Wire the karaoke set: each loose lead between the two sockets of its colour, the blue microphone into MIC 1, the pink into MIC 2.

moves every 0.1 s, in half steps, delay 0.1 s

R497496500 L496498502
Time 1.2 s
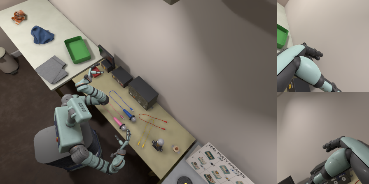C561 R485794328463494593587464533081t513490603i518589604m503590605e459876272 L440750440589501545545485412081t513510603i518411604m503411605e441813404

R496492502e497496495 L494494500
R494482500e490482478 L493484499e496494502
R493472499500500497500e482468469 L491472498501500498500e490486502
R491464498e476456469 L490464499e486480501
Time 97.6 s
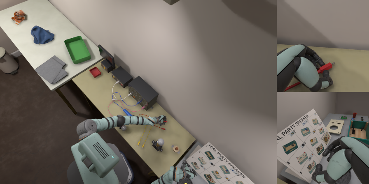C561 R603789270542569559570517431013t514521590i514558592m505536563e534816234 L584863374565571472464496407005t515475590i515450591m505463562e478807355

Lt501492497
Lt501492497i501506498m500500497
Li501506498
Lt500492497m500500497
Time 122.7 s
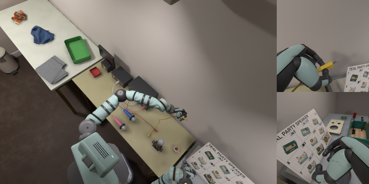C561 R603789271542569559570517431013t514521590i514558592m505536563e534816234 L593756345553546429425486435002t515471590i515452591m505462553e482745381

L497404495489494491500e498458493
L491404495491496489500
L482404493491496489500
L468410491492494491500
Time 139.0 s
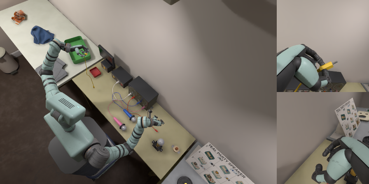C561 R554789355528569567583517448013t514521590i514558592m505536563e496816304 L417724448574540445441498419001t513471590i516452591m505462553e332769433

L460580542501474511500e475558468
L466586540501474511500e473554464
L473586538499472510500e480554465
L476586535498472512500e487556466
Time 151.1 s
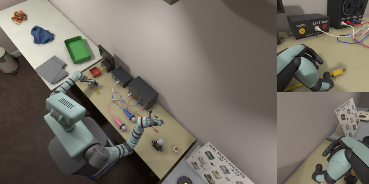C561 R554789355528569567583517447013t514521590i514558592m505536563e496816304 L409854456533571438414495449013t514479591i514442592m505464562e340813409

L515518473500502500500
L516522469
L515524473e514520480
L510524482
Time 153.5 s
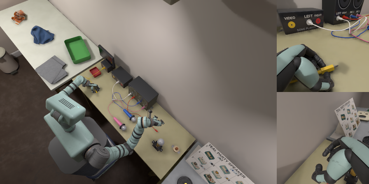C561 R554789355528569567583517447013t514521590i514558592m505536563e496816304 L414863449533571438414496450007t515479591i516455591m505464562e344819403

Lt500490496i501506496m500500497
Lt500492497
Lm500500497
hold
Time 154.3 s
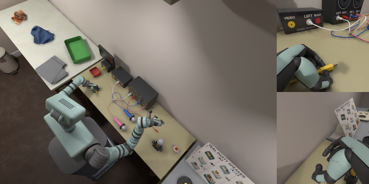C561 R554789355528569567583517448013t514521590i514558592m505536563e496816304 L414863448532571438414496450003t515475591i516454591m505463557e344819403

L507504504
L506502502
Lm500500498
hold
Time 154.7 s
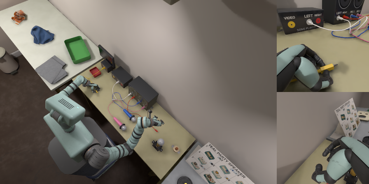C561 R554789355528569567583517448013t514521590i514558592m505536563e496816304 L415863449532571438414495450003t515475591i516455590m505463555e345819404

hold
Lm500499498
hold
hold
L501496498t500489494i502510494
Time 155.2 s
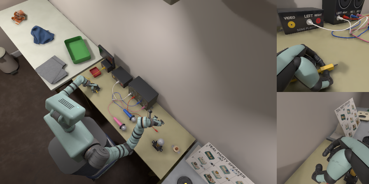C561 R554789355528569567583517447013t514521590i514558592m505536563e496816304 L415863449532571438414495450004t515475591i516455590m505462553e345819404

L501484498500498500500t500488493i503512493
L500472500500492500500t501485492i503514492
L498466499499486502500t501490495i502511495
L497466497500480503500t500494497i501507498
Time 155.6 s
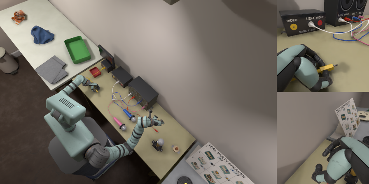C561 R554789355528569567583517447013t514521590i514558592m505536563e496816304 L416859449535571439417494445003t514474591i516455591m505462552e341818403

L498466499500472503500t501493496i502508496
L505468504499468502500t501494497i502507497
L511470509497466503500t502492496i501509495
L515474513497464503500t501494496i497507496e497508482
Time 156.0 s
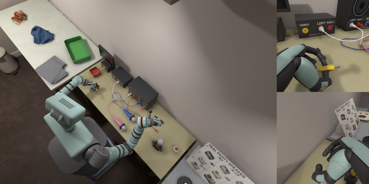C561 R554789355528569567583517447013t514521590i514558592m505536563e496816304 L416853450545572447430492429003t513474591i520455592m505462552e337818399

L519476518497464503500t502492495i499509495e507510485
L519480521497464503500t502494496i501507496
L522482524497462503500
L523486522497464503500
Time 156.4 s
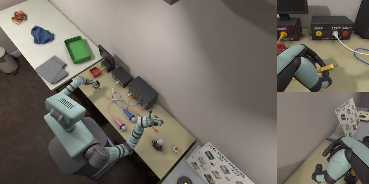C561 R554789355528569567583517447013t514521590i514558592m505536563e496816304 L421849456556572460452489413003t514474591i516455592m505462552e337819396

L525490523497464503500
L526494525497462500500
L525496523497464500500t501493496i502508496
L523496525496464502500t501491495i502509495
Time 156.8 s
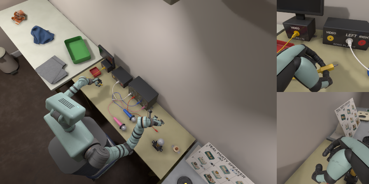C561 R554789355528569567583517447013t514521590i514558592m505536563e496816304 L427847462565572475479486403003t514474591i516455592m505462552e344823395

L523498525496462502500t501490495i501511494e563526488
L525500523497464503500t502488493i500512492e568524484
L526502525497464503500t503487493i502513492e568518487
L526502525496462502500t503485491i502515490
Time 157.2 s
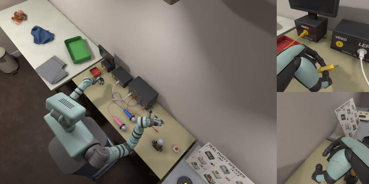C561 R554789355528569567583517447013t514521590i514558592m505536563e496816304 L433848470569573494510482402003t514474591i516455592m505462552e360828392

L525504523496462502500e562508495
L523508522497464500500i503514491e547502506
L526510522496464499500e545498509
L526508522496464499500e543494518
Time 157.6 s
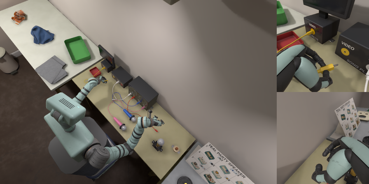C561 R554789355528569567583517447013t514521590i514558592m505536563e496816304 L438850475568573509534479408003t515474591i516455592m505462552e369829392

L526510522497464500500e536490525
L522510521497466500500t502487493i503513492e533490526
L519510518496468499500t501489494i502511493e533490523
L517510514497472497500t501491495i502510494e533490517
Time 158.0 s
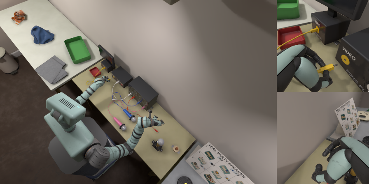C561 R554789355528569567583517447013t514521590i514558592m505536563e496816304 L444853481564573526559476423003t514474591i516455592m505462552e379827398

L514508512498478499500t501494496i501507496e528490513
L510504506500484500500e520490514
L507502504500488500500e512492513
L503500503e507494511
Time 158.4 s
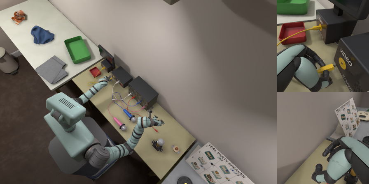C561 R554789355528569567583517447013t514521590i514558592m505536563e496816304 L447855484560573534569475432003t515474591i516455592m505462552e384825400

hold
hold
hold
L500496500498504499500
L503494503498506499500
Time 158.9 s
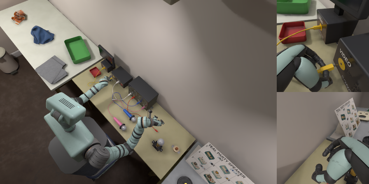C561 R554789355528569567583517447013t514521590i514558592m505536563e496816304 L447855484560573534569475432003t515474591i516455592m505462552e384825401

L502494504
L502496504500502500500
L503498503
L503498503
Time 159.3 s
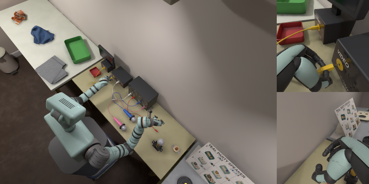C561 R554789355528569567583517447013t514521590i514558592m505536563e496816304 L448855485561573532567474430003t515474591i516455592m505462552e384824402

L503496503
L503496503
L505496504
L505496504
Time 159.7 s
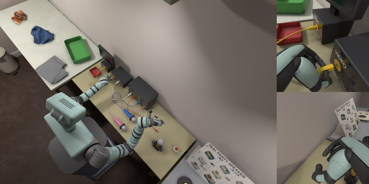C561 R554789355528569567583517447013t514521590i514558592m505536563e496816304 L449855486561573531567474430003t514474591i516455592m505462552e385824403

hold
Lt502492496i502509495
Lt502491495i502511494
Lt502489495i503512493
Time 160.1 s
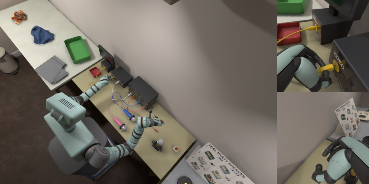C561 R554789355528569567583517447013t514521590i514558592m505536563e496816304 L449855486561573531567474430003t514474591i516455592m505462552e385823403

Lt502486492i503515490
L504498501t502484491i503516489
L507498504t502486492i503514490
L507496504t502484491i503516489
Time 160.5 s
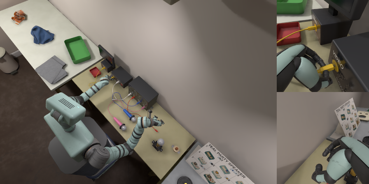C561 R554789355528569567583517447013t514521590i514558592m505536563e496816304 L450855487561573531567474430003t514474591i516455592m505462552e386823404

L509496505t503482489i504518487
L510496506t503480488i504519485
L510496506t504480488
L512496505
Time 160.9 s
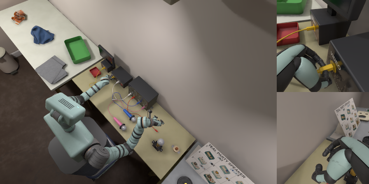C561 R554789355528569567583517448013t514521590i514558592m505536563e496816304 L451855488561573532567474430003t514474591i516455592m505462552e387823404

L512496505
L515496507
L516496509
hold
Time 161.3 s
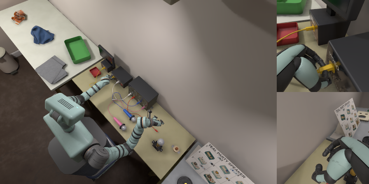C561 R554789355528568567583517448013t514521590i514558592m505536563e496816304 L451855488561573532567474430003t513474591i516454592m505462552e388822405

hold
L507496504
L501496498
L498498496
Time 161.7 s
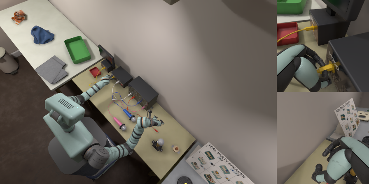C561 R554789355528569567583517447013t514521590i514558592m505536563e496816304 L451855488561572532567474430003t513473591i516454592m505462552e388822405

L497498495
hold
hold
hold
hold
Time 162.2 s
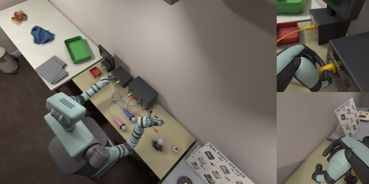C561 R554789355528569567583517447013t514521590i514558592m505536563e496816304 L451855488561573531567474430003t515474591i516455592m505462552e387823404

L501496498t501489494i502511493
L504496501t499500500i500501500
L504494501t500501500i500499500
L502492501t501502500i500499500
L502490501t501503500i500499500
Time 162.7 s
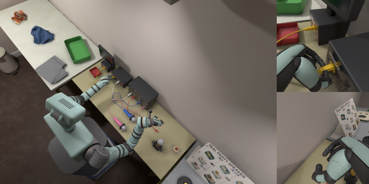C561 R554789355528569567583517448013t514521590i514558592m505536563e496816304 L451854488561573531567474430005t514475591i516453592m505462552e387822404

L501488498t501503500i500498500
L498490496t500507500i499489499m500501504
Lt499504499i498488498m500502506
Lt500501499i499491499m500501507
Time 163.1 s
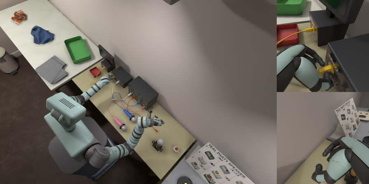C561 R555789355528569567583517447013t514521590i514558592m505536563e496816304 L451853488561573531567474430014t514481591i515444591m505463555e388823404

Li499498500m500500505
Lm500500504
Lt500499500m500500503
L498490499
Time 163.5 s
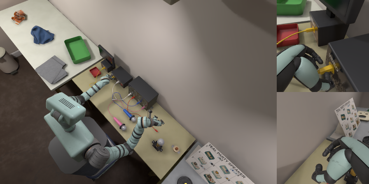C561 R554789355528569567583517447013t514521590i514558592m505536563e496816304 L451853488561573531567474430014t514480590i514442591m505464561e388823404

L495480496
L494466492501504498500e489502504
L491452489503510500500
L496448473502518501500
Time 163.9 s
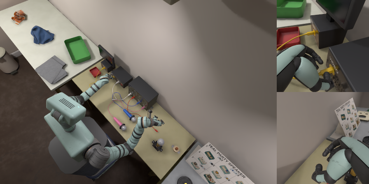C561 R554789355528569567583517448013t514521590i514558592m505536563e496816304 L450846486562572530564475428014t514479590i514442591m505464562e385823404

L510452445502524501500
L522458424504530501500
L529464412507532501500e479514472
L535468406504532501500e482514472
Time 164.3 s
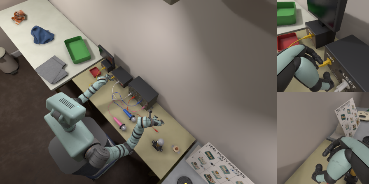C561 R554789355528569567583517447013t514521590i514558592m505536563e496816304 L453838474566572520550477417014t514479590i514442591m505464562e383826400

L536472405503532500500e484510481
L537474406504534501500e480504493
L537476406504534501500e484502494
L535476409504530498500e493504489
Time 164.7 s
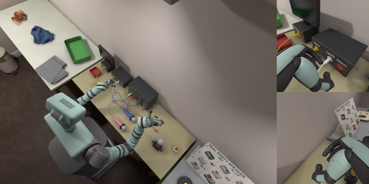C561 R554789355528569567583517447013t514521590i514558592m505536563e496816304 L462832452568573506528481406014t514479590i514442591m505464562e379828395

L531478416504528498500
L528482427503524500500
L523484441501520498500
L519486456501516498500e502500501
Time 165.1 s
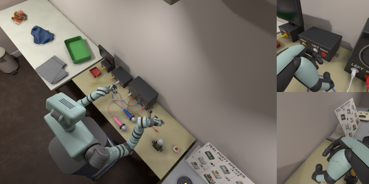C561 R554789355528569567583517447013t514521590i514558592m505536563e496816304 L469828435569572495510484402014t514479590i514442591m505464562e378829392

L511490468500512500500e498496512
L504494483500506500500e497496513
L501496493
hold
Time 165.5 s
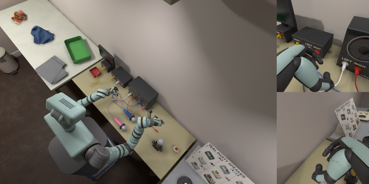C561 R554789355528569567583517447013t514521590i514558592m505536563e496816304 L471827429568572491503485401014t514479590i514442591m505464562e378829393

hold
hold
B500497500
B501487500
B502473500
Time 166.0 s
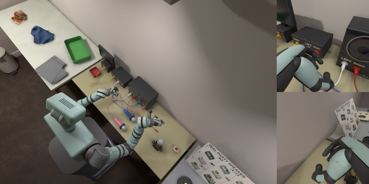C561 R555789355529569567583516447013t514521590i514558592m505536563e497816302 L472827428569572490503484401014t514479590i514442591m505464562e380829391

B503460500
B504450500
B505444500
B505441501
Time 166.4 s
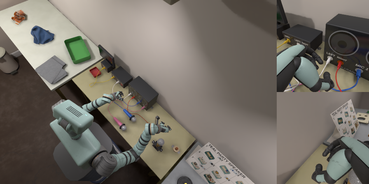C561 R569789341528569567583517447013t514521590i514558592m505536563e508816292 L486827415569572491503485401014t514479590i514442591m505464562e391829381

B505443501
B504448500
B504456500
B503468500
